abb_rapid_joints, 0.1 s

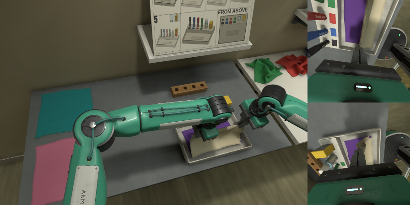R joints 115 80 -109 121 -86 90 -50, 463 -423 916, 6 1 -100, -100 0 -6, 3. L joints 100 -11 -93 83 97 -88 3, 466 -215 916, 6 1 -100, -100 1 -6, 3. Torso joints 517. Base. Camera 217 88 1601, 53 -20 -82, -27 -96 6
T_ROB_R: MoveAbsJ [114.8,80.4,-108.8,120.5,-85.8,90.0,-50.2], vmax, fine, tool0;
T_ROB_R: g_MoveTo 3.3;
T_ROB_L: MoveAbsJ [100.0,-10.8,-92.6,83.3,96.8,-87.6,3.3], vmax, fine, tool0;
T_ROB_L: g_MoveTo 3.3;
Set_torso [516.8];
Set_base [0.0,0.0,0.0];

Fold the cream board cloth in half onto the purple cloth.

T_ROB_R: MoveAbsJ [116.3,80.1,-111.0,120.3,-86.0,89.0,-50.3], vmax, fine, tool0;
T_ROB_R: g_MoveTo 4.6;
T_ROB_L: MoveAbsJ [100.7,-10.9,-93.7,83.2,97.3,-86.5,3.1], vmax, fine, tool0;
T_ROB_L: g_MoveTo 5.0;
Set_base [0.1,0.0,0.0];
